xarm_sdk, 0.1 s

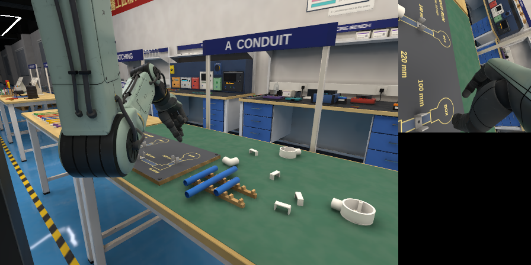R 356 399 108, 39 -16 -91, 45 89 3, 22, tips 19 27 148, 20 85 150, 8 53 89, -13 48 79. Camera 90 -350 337, 40 87 -27, 91 -42 -1
arm.set_servo_cartesian([356.4, 399.4, 108.0, 178.0, 24.6, 152.7])
arm.set_gripper_position(166)
arm.move_thumb(19.4, 27.3, 148.4)
arm.move_index(20.1, 85.3, 149.6)
arm.move_middle(8.0, 52.6, 89.1)
arm.move_ring(-13.2, 48.3, 79.3)

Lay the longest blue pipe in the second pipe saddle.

arm.set_servo_cartesian([377.5, 365.4, 107.9, 177.9, 24.6, 160.7])
arm.set_gripper_position(163)
arm.move_thumb(19.5, 27.3, 148.4)
arm.move_index(20.0, 84.8, 149.5)
arm.move_middle(7.6, 52.2, 88.4)
arm.move_ring(-13.3, 48.5, 78.6)
